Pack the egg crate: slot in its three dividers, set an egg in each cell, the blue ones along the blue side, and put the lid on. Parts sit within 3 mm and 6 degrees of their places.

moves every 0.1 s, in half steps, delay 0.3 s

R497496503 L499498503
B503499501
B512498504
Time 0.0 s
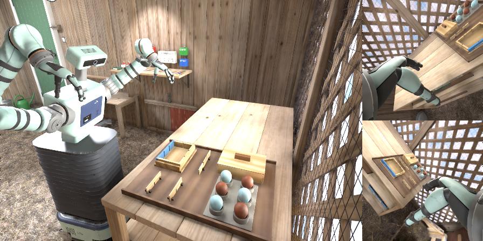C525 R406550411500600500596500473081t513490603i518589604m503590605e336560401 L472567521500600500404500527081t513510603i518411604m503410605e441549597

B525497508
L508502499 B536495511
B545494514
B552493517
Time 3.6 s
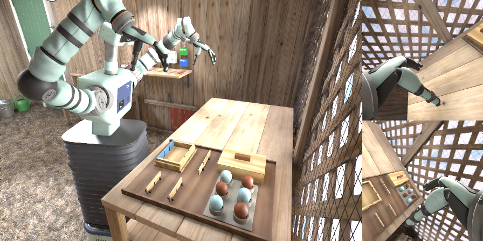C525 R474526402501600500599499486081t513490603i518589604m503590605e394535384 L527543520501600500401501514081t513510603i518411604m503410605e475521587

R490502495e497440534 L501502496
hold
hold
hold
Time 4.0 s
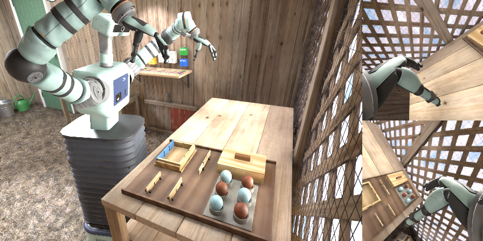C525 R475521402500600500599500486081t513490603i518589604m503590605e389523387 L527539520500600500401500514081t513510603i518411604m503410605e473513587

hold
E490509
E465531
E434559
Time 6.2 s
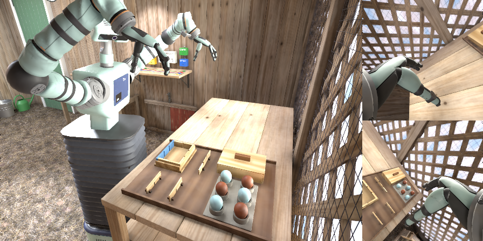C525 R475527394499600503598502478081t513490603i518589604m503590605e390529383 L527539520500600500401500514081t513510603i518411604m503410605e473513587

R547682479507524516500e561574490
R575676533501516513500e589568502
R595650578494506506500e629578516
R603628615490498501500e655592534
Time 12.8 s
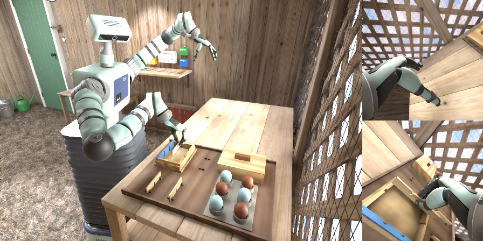C525 R492613440501600500591499459000t513533604i519544605m503546605e426585385 L527539519500600500401500514081t513510603i518411604m503410605e473513587

R497506494e534518523
hold
hold
hold
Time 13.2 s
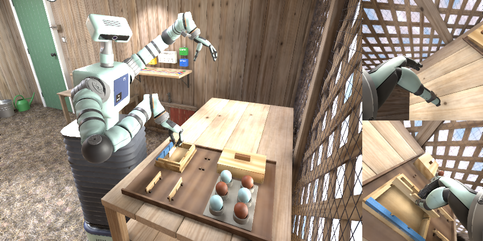C525 R490615441500600500591500459000t513533604i519544605m503546605e425587385 L528539519500600500401500514081t513510603i518411604m503410605e473513587

Rm501494497
hold
R497504494
hold
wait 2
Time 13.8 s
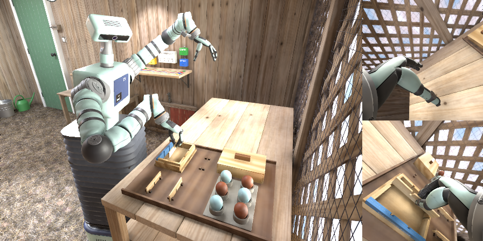C525 R490615441500600500591500459000t513533604i519544605m504546605e425587385 L528539519500600500401500514081t513510603i518411604m503410605e473513587

R499510493501506499500
R499516493501512499500
R497516494
R497514494
R496512493
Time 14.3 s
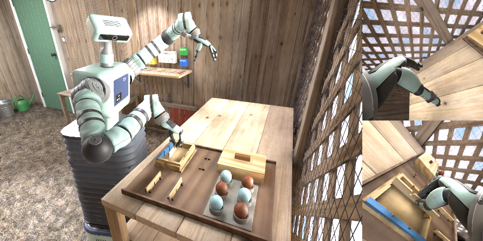C525 R490616441500600500590500457000t513533604i519544605m504546605e425587385 L528539519500600500401500514081t513510603i518411604m503410605e473513587

R494508491
R496510493499500501500
R497512497496500501500
hold
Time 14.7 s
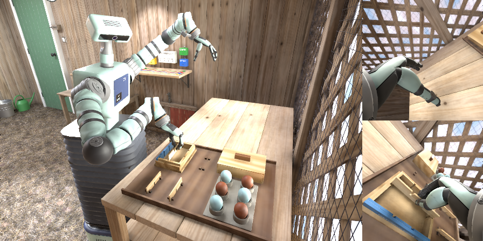C525 R490619440500600500589500454000t513533604i519544605m504546605e425589386 L528539519500600500401500514081t513510603i518411604m503410605e473513587

R499506496497502500500
hold
R497502494500500500500
hold
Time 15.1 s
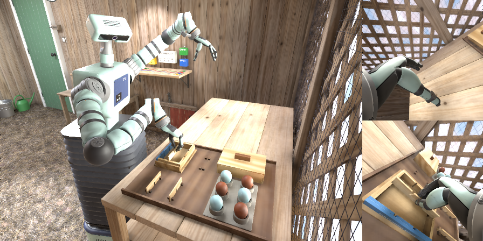C525 R490620441500600498589500454000t513533604i519544605m504546605e425590386 L528539519500600500401500514081t513510603i518411604m503410605e473513587

hold
R496510496
R496520496
R496524496501500501500
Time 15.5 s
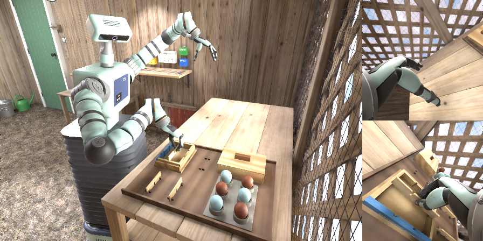C525 R490621440499600497589499454000t513533604i519544605m504546605e426590387 L528539519500600500401500514081t513510603i518411604m503410605e473513587

R496522496
R496516496
R496512496500500500500
R497508497
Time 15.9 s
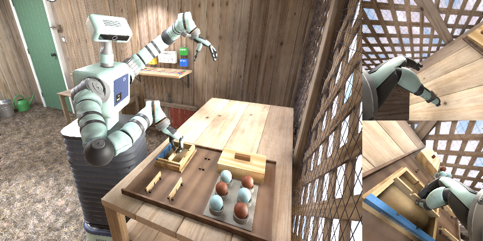C525 R490624441499600497589500454000t513533604i519544605m504546605e425591387 L528539519500600500401500514081t513510603i518411604m503410605e473513587

hold
R496502496
hold
Rt503515494i498489495
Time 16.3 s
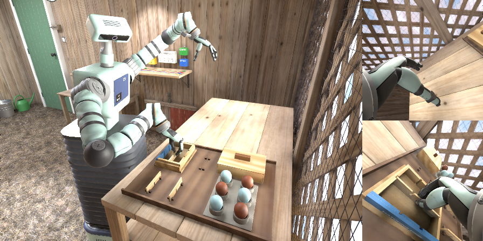C525 R490626441498600497589500454000t513533604i519544605m504546605e425593387 L528539519500600500401500514081t513510603i518411604m503410605e473513587

hold
Rt501508498i499494498m500497499
Rt499500500i499500500m500499500
R497504494t500499500i500501500m500501500
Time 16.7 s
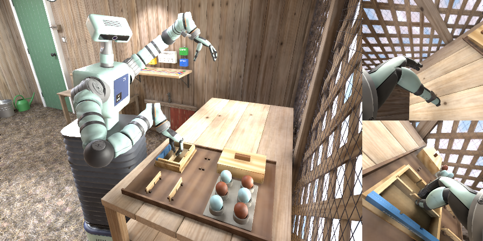C525 R490626441498600497589500454000t513533604i519544605m504546605e424593387 L528539519500600500401500514081t513510603i518411604m503410605e473513587

Rt500499500i500502500m500502500
Rt500498500i501502500m500503500
Rt500498500i500503500m500503500
R496494496t500493500i500507500m500506500
R497476494t500494500i499507500m500506500
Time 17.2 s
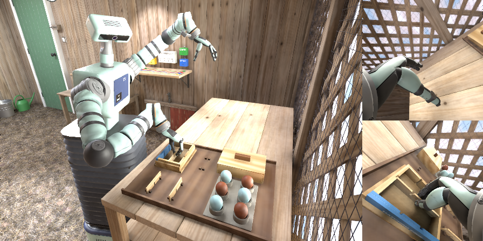C525 R490626441498600497589500454003t513531604i519547605m504548605e424593387 L528539520500600500401500514081t513510603i518411604m503410605e473513587

R486468472
R468470433501500499500
R452480401i499501500
R441494381504500499500e403454464
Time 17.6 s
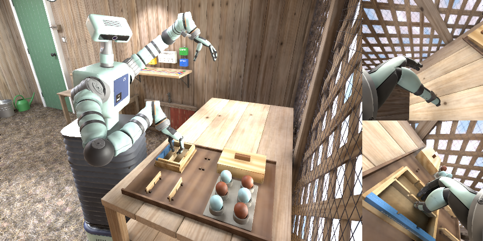C525 R489622440498600497589500454015t513526605i519553605m504554605e425591387 L528539519500600500401500514081t513510603i518411604m503410605e473513587

R437504374e391446473
R434506374503500500500e398442488
R432512387504498501500e411460501
R445508405504496499500e434476504
